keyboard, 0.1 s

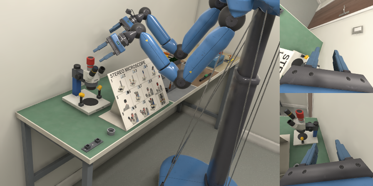R -94 508 1717, -75 55 -36, -63 -41 66, 55. L -140 506 1338, -79 55 -29, -61 -74 28, 43. Base. Camera 857, 5 46 89, 99 -11 0

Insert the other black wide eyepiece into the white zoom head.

B 0 1 0.0
